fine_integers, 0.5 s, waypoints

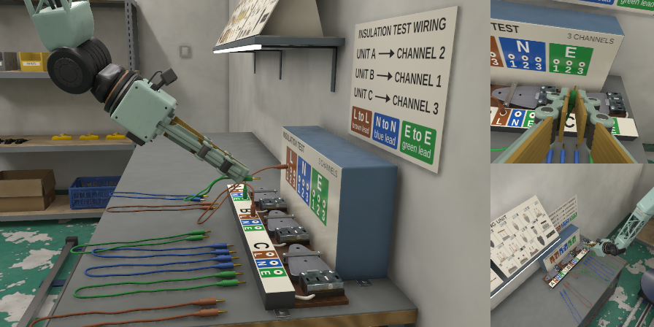R 713 537 192, 81 -5 -58, -6 -100 1, 11. Base. Camera 618 -262 404, 14 96 -24, 99 -14 1
71317,53696,19218,27627,-696,14206,1054,0,0,0

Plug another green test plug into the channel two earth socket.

79621,53982,15293,28159,1545,14810,0,5,5,-1
